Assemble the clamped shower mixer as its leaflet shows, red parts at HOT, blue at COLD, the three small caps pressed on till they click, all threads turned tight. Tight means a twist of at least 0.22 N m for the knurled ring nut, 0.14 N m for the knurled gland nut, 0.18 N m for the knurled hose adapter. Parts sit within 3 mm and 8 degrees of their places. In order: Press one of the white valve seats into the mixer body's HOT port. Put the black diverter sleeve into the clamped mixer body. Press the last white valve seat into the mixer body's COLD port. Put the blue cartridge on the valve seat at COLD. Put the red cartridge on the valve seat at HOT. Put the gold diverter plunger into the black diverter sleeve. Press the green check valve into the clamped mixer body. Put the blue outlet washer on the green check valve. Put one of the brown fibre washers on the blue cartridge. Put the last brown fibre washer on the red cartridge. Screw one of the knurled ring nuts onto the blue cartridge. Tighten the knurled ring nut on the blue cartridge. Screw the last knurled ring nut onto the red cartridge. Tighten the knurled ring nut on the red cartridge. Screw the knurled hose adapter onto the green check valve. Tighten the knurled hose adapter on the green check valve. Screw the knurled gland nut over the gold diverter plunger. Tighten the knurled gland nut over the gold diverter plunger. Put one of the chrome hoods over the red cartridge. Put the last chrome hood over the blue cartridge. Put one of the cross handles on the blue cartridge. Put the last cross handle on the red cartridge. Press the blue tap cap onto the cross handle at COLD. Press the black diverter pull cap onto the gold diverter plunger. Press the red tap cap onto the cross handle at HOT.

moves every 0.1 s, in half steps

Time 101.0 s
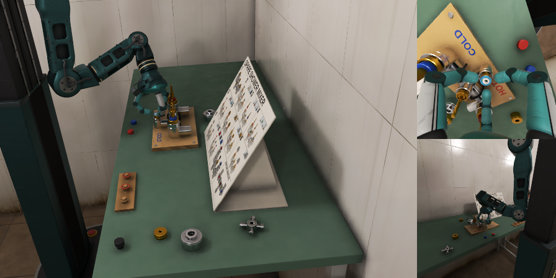C530 R450658566503600499448503586033t500475637i521512637m479512637e385617549

hold
R497490490500504500500t500499500i501501500m499501500
R496480473500510500500
R493482449500520500500
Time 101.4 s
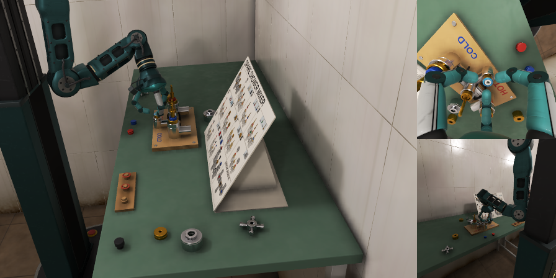C530 R450656564503600499451502587034t500475637i522513637m478513637e384617550

R488490425501530502500
R486500404501538502500
R484506391498544501500
R482508385498546501500
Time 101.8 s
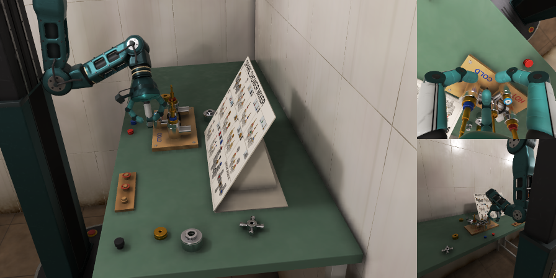C530 R446656541501600499480501598035t500474637i523513637m478513637e379617553

R484510384498546501500
R485510383498544501500
R484508384498540501500
R483508382498534501500
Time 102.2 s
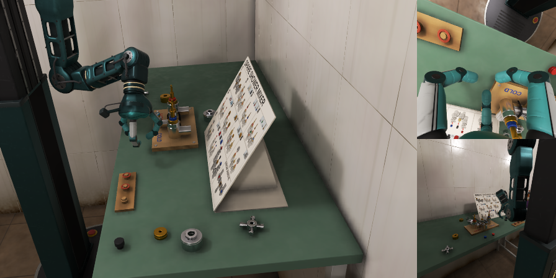C530 R442658517500600501511499599035t500474637i523513637m478513637e384618558

R483510382496530501500
R483510382496526501500
R484508384498522501500
R485508396498516501500
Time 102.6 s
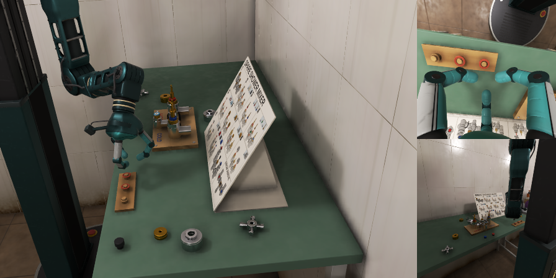C530 R439660492500600501529499596035t500474637i523513637m478513637e395618553

R488506410498512501500
R491504433498508501500
R495502455498504501500
R497502478
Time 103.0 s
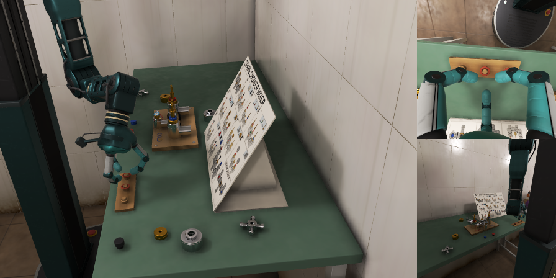C530 R437661479500600501534499594035t500474637i523513637m478513637e401617545

R500500493
hold
hold
R501514502499502498500
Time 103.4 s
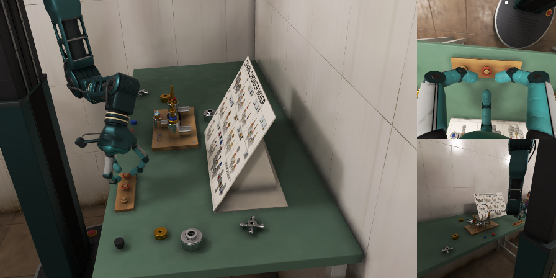C530 R437661479500600500534500594035t500474637i523513637m478513637e402617545

R500528503
R500536503
R498538501
R500532500
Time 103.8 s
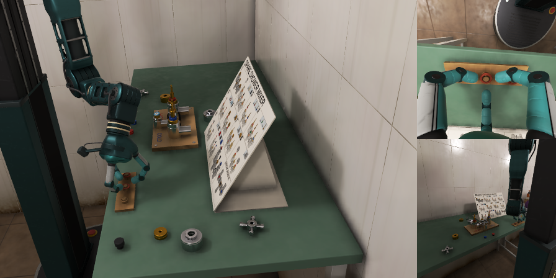C530 R437669479500600500535500594035t500474637i523513637m478513637e401617546

R500520500
R500510500
hold
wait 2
Rt500506500i495497500m505497500
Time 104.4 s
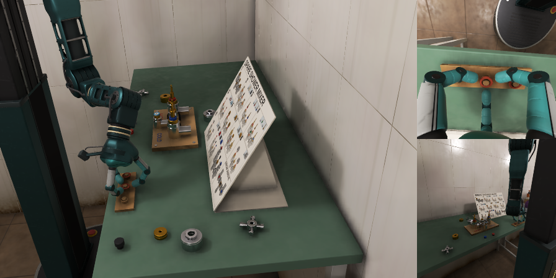C530 R437671479500600500535500594035t500474637i523513637m478513637e401617546

hold
hold
Rt500503499i495497499m505497499
Rt500503500i495497500m505497500
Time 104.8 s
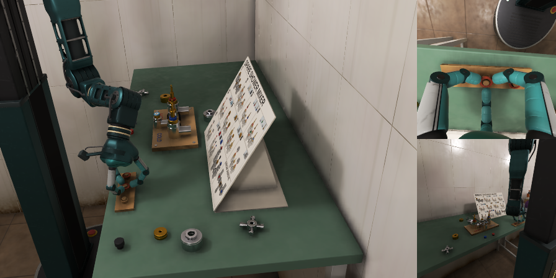C530 R437671479500600500535500594023t500480637i517510637m483510637e400617546

Rt500503500i495497500m505497500
Rt500499500i498499500m500500499
Rt500501498i497498497m503498497
Rt500502497i495497496m505497496
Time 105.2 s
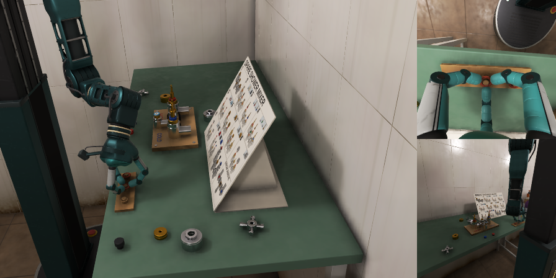C530 R437671479500600500535500594019t500481636i515509637m485509637e401617546

Ri496498497
R501496502m504497497
R502488503
R502482506500498500500
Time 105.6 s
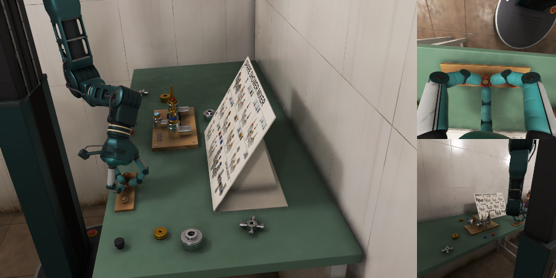C530 R437670479500600500535500594019t500481636i515508636m485509636e401617546

R504478509500496500500
R509474523500490500500
R518468543500482500500
R530460570500472500500
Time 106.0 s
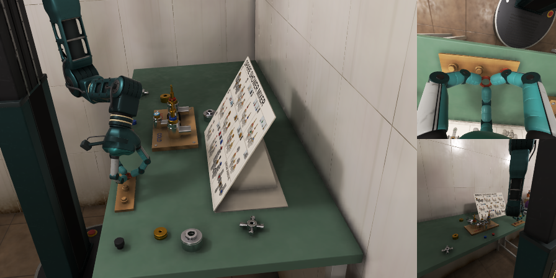C530 R439664485500600500528500596019t500481636i515508636m485509636e399618549

R539454593500460500500
R544450606500452500500
R547448611502448499500
R548450608502446499500
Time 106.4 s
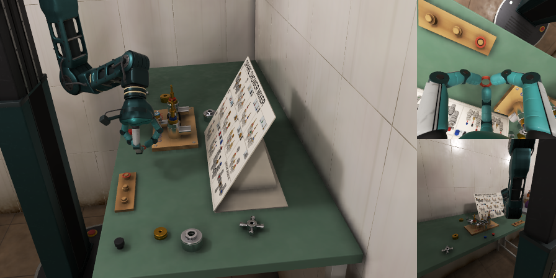C530 R448653506500600499495501600019t500481636i515508636m485509636e393618555

R546450607503444500500
R545450605503444500500
R545452605503444500500
R544458604503446500500
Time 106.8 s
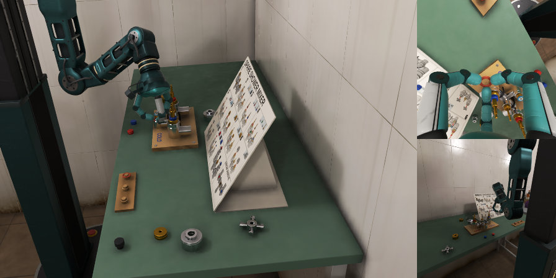C530 R456644526500600499460501591019t500481636i515508636m485509636e393618555

R542466598503448500500
R535478583503456500500
R527490562502468499500
R517500537502482499500t500502499i496497497m504497498
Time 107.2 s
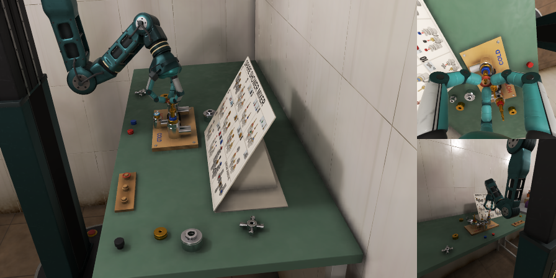C530 R465638547500600499429501570019t500481636i515508636m485509636e398618555

R509502516503492500500i496497497m504496498
R502500503i496497497m504496498
R499500498502500499500i496497497m504496497
R499500498i496497497m503496497
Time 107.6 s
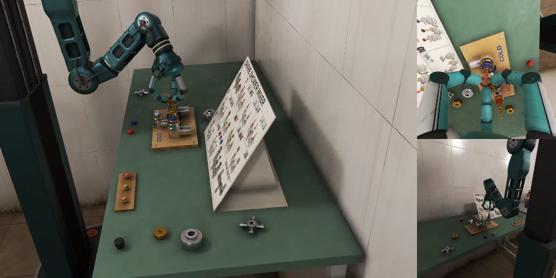C530 R466638549500600500426500568019t500481636i515508636m485509637e399618555

Ri496497497m503496497
R500502500503500500500i496497497m503496497
R500506500508500501500i496497497m503496497
R500508500508500501500i497497497m503496497
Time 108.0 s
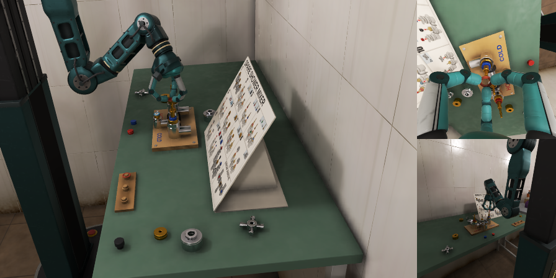C530 R466638549500600503426498568019t500481636i515508636m485509637e399618555

R500512500i497497497m503496497
R500516500i497497497m503496497
R498516501i497497497m503496497
R498522501i497497497m503496497
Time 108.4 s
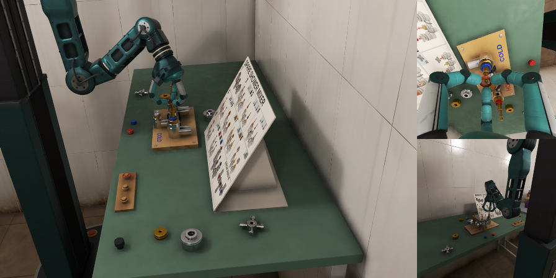C530 R466641549500600504427497568019t500481636i515509636m485509636e397618555

R500534500i497497497m503496497
R500540500i497497497m503496497
R500540500i497497497m503496497
R500536500i497497498m503496498
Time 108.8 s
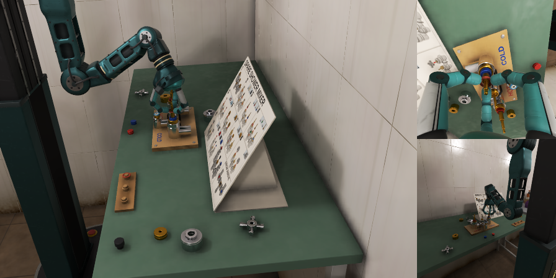C530 R466649549499600504426497568019t500481636i515509636m485509636e393618555

R500526500i497497498m503496498
R500514500i497497498m503496498
R500506500i497497498m503496497
Ri497497498m503496497
